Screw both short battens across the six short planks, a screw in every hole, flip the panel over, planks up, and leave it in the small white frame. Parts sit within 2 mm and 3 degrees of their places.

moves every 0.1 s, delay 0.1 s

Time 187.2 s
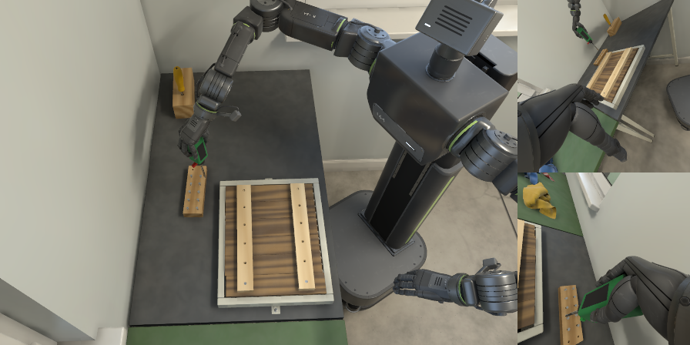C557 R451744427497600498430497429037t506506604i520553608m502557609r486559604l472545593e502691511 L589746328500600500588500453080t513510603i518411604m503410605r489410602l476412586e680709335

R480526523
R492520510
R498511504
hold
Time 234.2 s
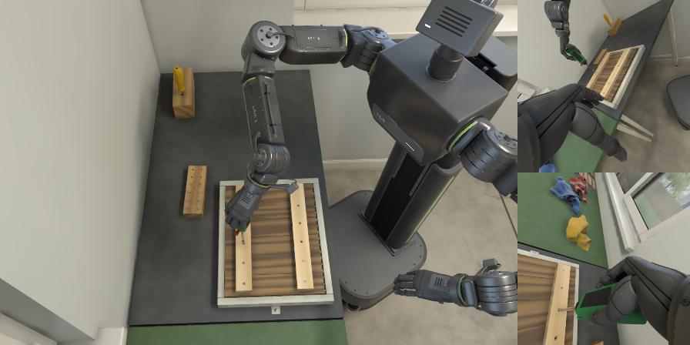C557 R486747372487599507445499417037t507502604i519550607m502553609r487554604l471546593e499681461 L589746327500600500588500453080t513510603i518411604m503410605r489410602l476412586e680709335

R501507502
R501507502
hold
R500508502e500503497
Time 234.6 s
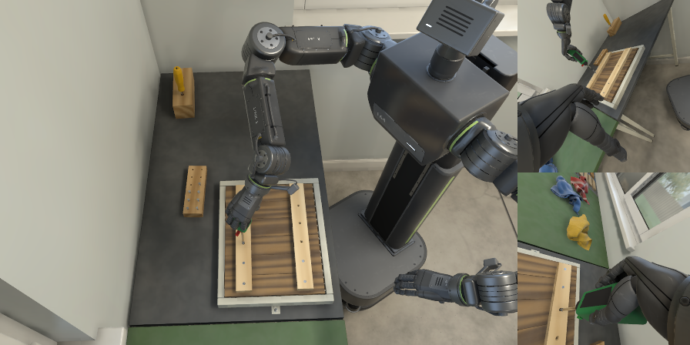C557 R487749372486599507445498417037t506502604i519550607m502553609r487554604l471546593e499682461 L590746328500600500588500453080t513510603i518411604m503410605r489410602l476412586e680709335

R500509502e500503497
Re500503497
hold
hold
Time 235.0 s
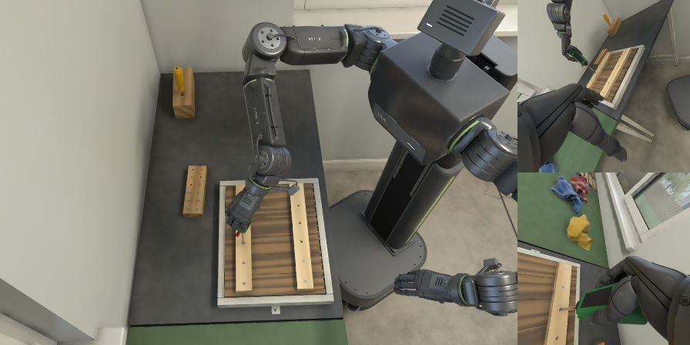C557 R487749372486599507445498417037t506502604i519550607m502553608r487554604l471546593e499682460 L590746328500600500588500453080t513510603i518411604m503410605r489410602l476412586e680709334

hold
hold
hold
hold
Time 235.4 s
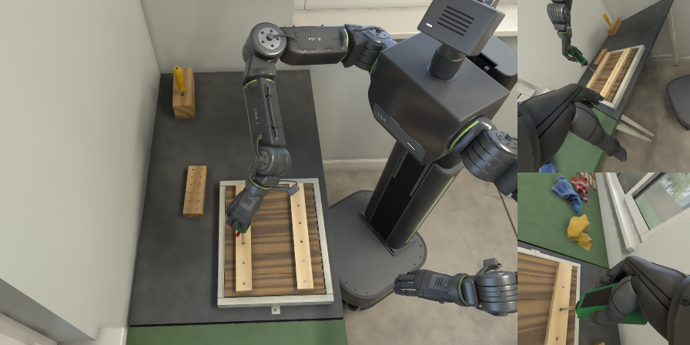C557 R487749372486599507445498416037t506502604i519550607m502553608r487554604l471546593e499682460 L590746328500600500588500453080t513510603i518411604m503410605r489410602l476412586e680709334

hold
hold
hold
hold
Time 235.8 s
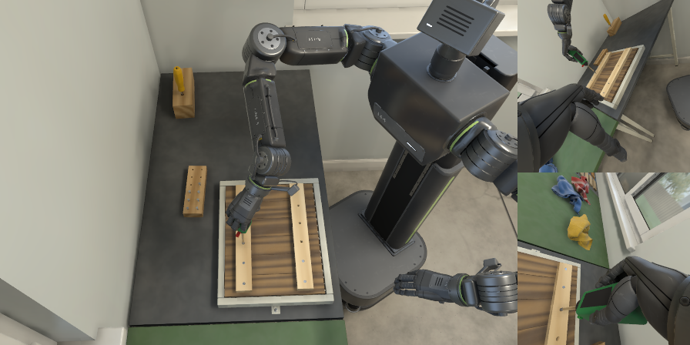C557 R487750372486599507445498416037t506502604i519550607m502553608r487554604l471546593e499682460 L590746328500600500588500453080t513510603i518411604m503410605r489410602l476412586e680709334

hold
hold
hold
hold
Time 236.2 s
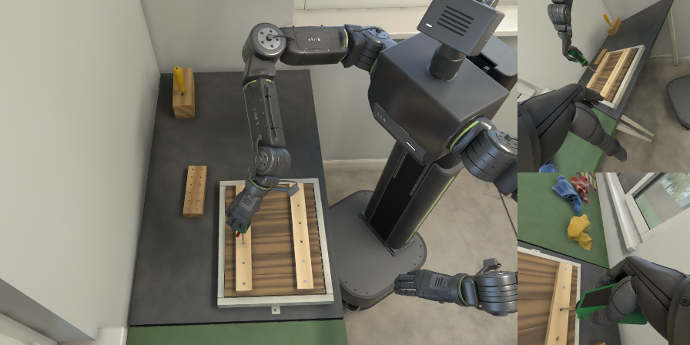C557 R487750372486599507445498416037t506502604i519550607m502553609r487554604l471546593e499682460 L590746328500600500588500453080t513510603i518411604m503410605r489410602l476412586e680709334

hold
hold
hold
hold
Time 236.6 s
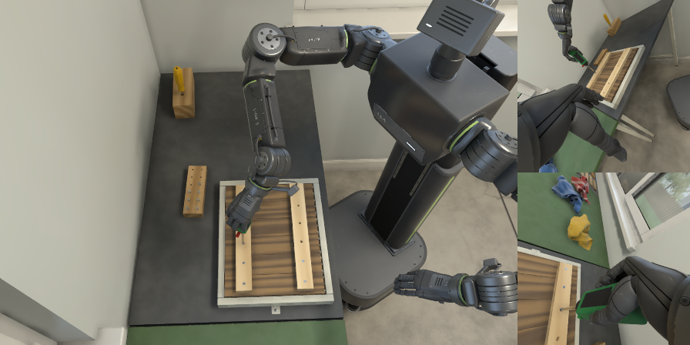C557 R487750372486599507445498416037t506502604i519550607m502553609r487554604l471547593e499682460 L590746328500600500588500453080t513510603i518411604m503410605r489410602l476412586e680709334

hold
hold
hold
hold
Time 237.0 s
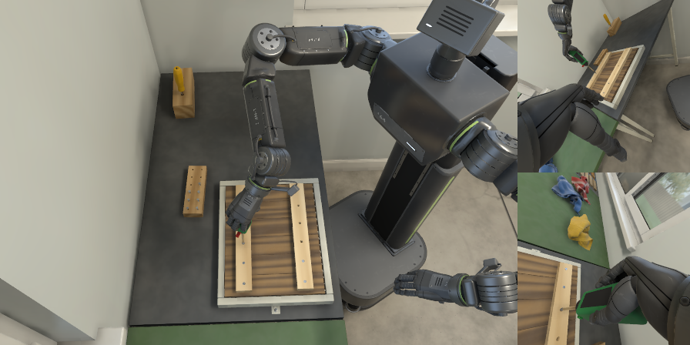C557 R487750372486599507445498416037t506502604i519550607m502553609r487554604l471547593e499682460 L590746328500600500588500453080t513510603i518411604m503410605r489410602l476412586e680709334

hold
hold
hold
hold
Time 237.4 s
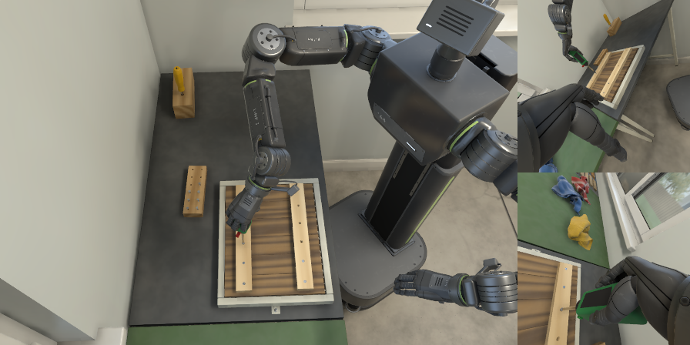C557 R487750372486599507445498416037t506502604i519550607m502553609r487554604l471547593e499682460 L590746328500600500588500453080t513510603i518411604m503410605r489410602l476412586e680709334

hold
hold
hold
hold
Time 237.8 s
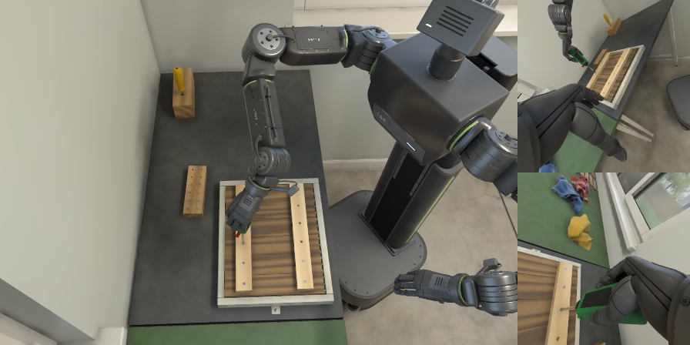C557 R487750372486599507445498416037t506502604i519550607m502553609r487554604l471547593e499682460 L590746328500600500588500453080t513510603i518411604m503410605r489410602l476412586e680709334

hold
R499506502
R498509502
R498510502
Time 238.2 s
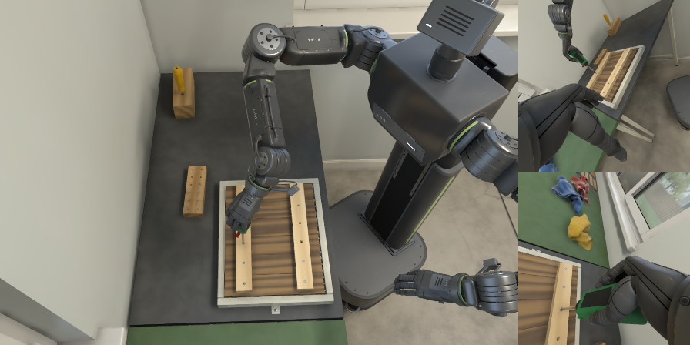C557 R487750372486599507445498416037t506502604i519550607m502553608r487554604l471547593e499682460 L590746328500600500588500453080t513510603i518411604m503410605r489410602l476412586e680709334

hold
R499510502
hold
R499511502
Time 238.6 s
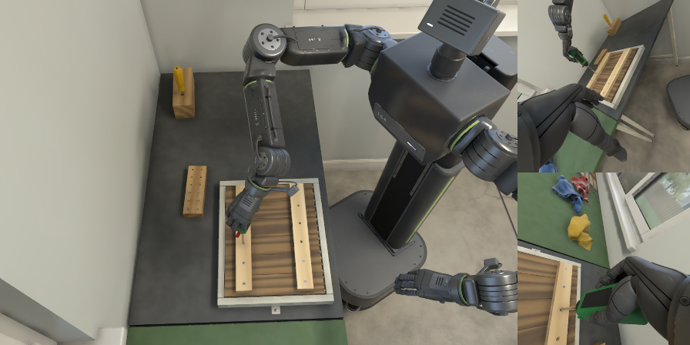C557 R487750372486599507445498416037t505502604i519550607m502553608r487554604l471547593e499683460 L590746328500600500588500453080t513510603i518411604m503410605r489410602l476412586e680709334

Rt505518499
Rt507518499
R498511502t508518499
Rt507518499
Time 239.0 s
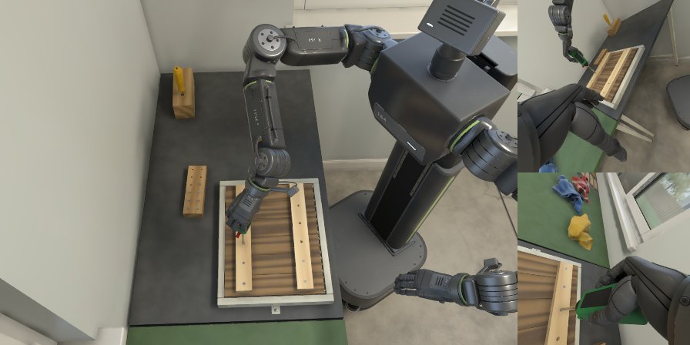C557 R487751372486599507445498416037t508502604i519550607m502552608r487554604l472546593e499683460 L590746328500600500588500453080t513510603i518411604m503410605r489410602l476412586e680709334

R499511502t506517499
R499511502
R499511502
R499511502
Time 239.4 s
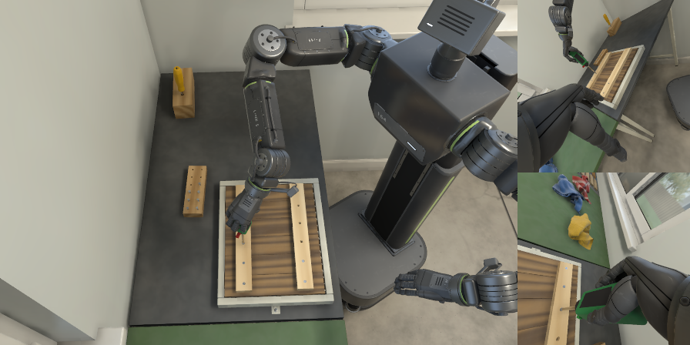C557 R487751372486599507445498416037t509501604i519550607m502552608r488554604l472546593e499683460 L590746328500600500588500453080t513510603i518411604m503410605r489410602l476412586e680709334

R499511502
R499511502
R499511502
hold
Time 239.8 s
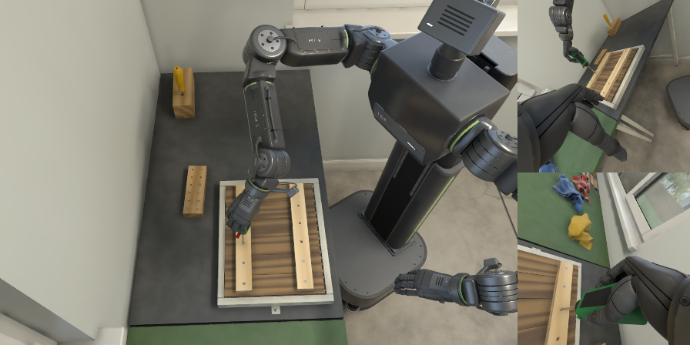C557 R487751372486599508446498416037t509501604i519550607m502552608r488554604l472546593e499683460 L590746328500600500588500453080t513510603i518411604m503410605r489410602l476412586e680709334

R499511502
hold
R498511503
hold
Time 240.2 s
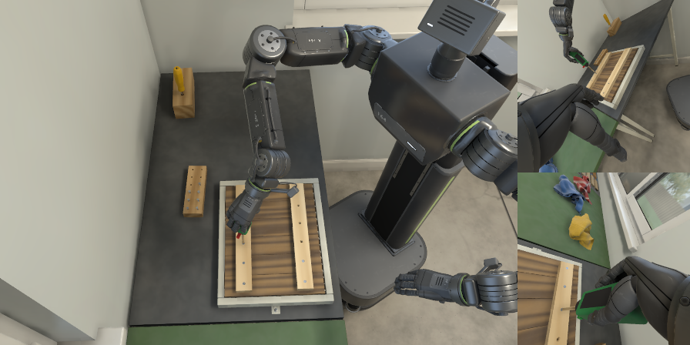C557 R487752372485599507446498416037t508501604i519549607m502552608r488554604l472546593e499683460 L590746328500600500588500453080t513510603i518411604m503410605r489410602l476412586e680709334

hold
hold
R499507502
R499503502
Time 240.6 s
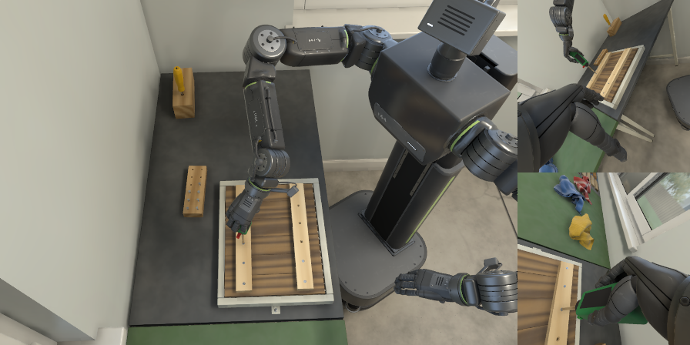C557 R487752372486599507446498416037t508501604i519549607m502552608r488554604l472546593e499683460 L590746328500600500588500453080t513510603i518411604m503410605r489410602l476412586e680709334

R500500501
R500496501
R501491502e502492499
R500485504
